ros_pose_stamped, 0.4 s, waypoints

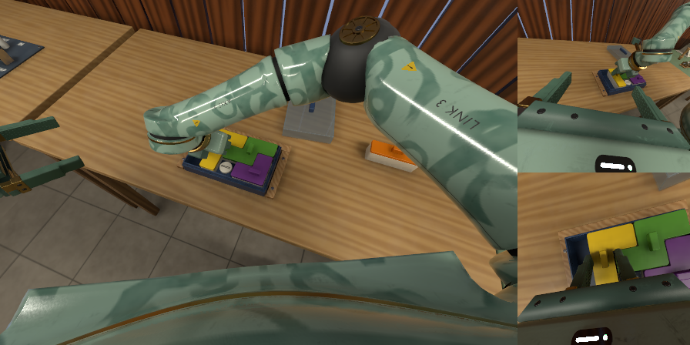R 482 74 62, 48 -23 -85, -42 -91 0, 40. L 391 328 211, 60 -75 -28, -78 -63 0, 110. Base. Camera 141 -5 510, 47 -4 -88, -8 -100 0
right_pose: {position: {x: 0.4816, y: 0.0738, z: 0.0615}, orientation: {x: 0.938, y: -0.206, z: 0.271, w: 0.061}}
right_gripper: {position: 0.0403}
left_pose: {position: {x: 0.3906, y: 0.3277, z: 0.2112}, orientation: {x: 0.723, y: -0.346, z: 0.540, w: 0.257}}
left_gripper: {position: 0.1100}
base: {forward: 0.0000, left: 0.0000, turn_left: 0.000}

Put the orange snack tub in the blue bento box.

right_pose: {position: {x: 0.4801, y: 0.0733, z: 0.0735}, orientation: {x: 0.939, y: -0.206, z: 0.269, w: 0.061}}
right_gripper: {position: 0.0404}
left_pose: {position: {x: 0.3904, y: 0.3277, z: 0.2114}, orientation: {x: 0.723, y: -0.346, z: 0.540, w: 0.257}}
